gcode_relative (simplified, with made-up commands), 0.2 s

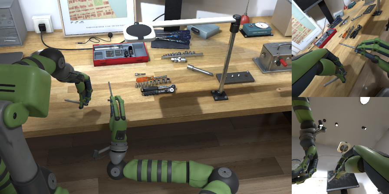R 431 228 899, 62 73 29, 8 -43 90, 6, tips 15 31 147, 23 54 144, 6 51 144. L 356 312 894, -11 -7 -99, -96 -26 13, 5, tips 14 -32 146, 23 -53 144, 6 -52 144. Camera -140 -351 1628, 60 45 -66, 60 -80 0

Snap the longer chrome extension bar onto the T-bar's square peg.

T1 G91 G1 X-1.1 Y5.4 Z1.4 A0.0 B-0.3 C-1.6 S0.0
T2 G91 G1 X1.3 Y1.6 Z5.4 A0.0 B0.8 C7.7 S0.0
